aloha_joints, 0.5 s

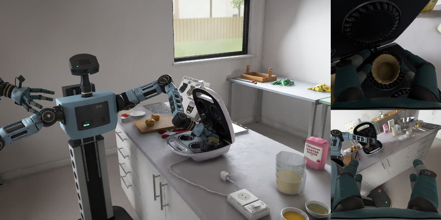R joints 23 73 43 119 -47 90 -84, 318 -269 406, 45 79 -41, 79 -57 -22, 112, tips 19 -66 131, 19 66 131, -19 66 131, -19 -66 131. L joints -44 123 21 103 -136 69 24, 559 524 98, 48 71 -51, 83 -56 0, 65, tips 19 40 131, 19 -41 131, -19 -40 131, -19 40 131. Torso joints 675. Base. Camera 1547 -449 700, -79 53 -30, 56 82 -5
[-0.777, 2.153, 0.374, 1.790, -2.378, 1.201, 0.418, 0.58, 0.019, 0.040, 0.131, 0.019, -0.041, 0.131, -0.019, -0.040, 0.131, -0.019, 0.040, 0.131, 0.395, 1.281, 0.758, 2.072, -0.817, 1.571, -1.462, 1.00, 0.019, -0.066, 0.131, 0.019, 0.066, 0.131, -0.019, 0.066, 0.131, -0.019, -0.066, 0.131, 0.675, 0.000, 0.000, 0.000]

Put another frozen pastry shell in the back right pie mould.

[-0.776, 2.152, 0.374, 1.790, -2.378, 1.202, 0.416, 0.73, 0.019, 0.049, 0.131, 0.019, -0.049, 0.131, -0.019, -0.050, 0.131, -0.019, 0.050, 0.131, 0.395, 1.280, 0.758, 2.072, -0.817, 1.571, -1.462, 1.00, 0.019, -0.066, 0.131, 0.019, 0.066, 0.131, -0.019, 0.066, 0.131, -0.019, -0.066, 0.131, 0.675, 0.000, 0.000, 0.000]
